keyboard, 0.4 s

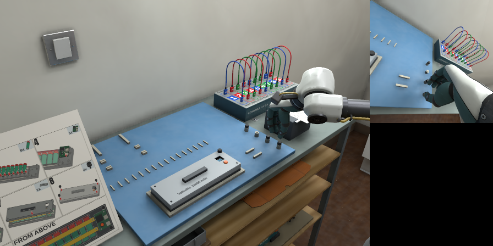R 275 515 805, 0 100 0, -33 0 94, 20, tips 15 29 125, 21 64 125, 4 65 125, -13 65 121, -27 67 110. Base. Camera 595, -1 51 86, 100 1 0

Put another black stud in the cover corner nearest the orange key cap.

> d10 w4 e7
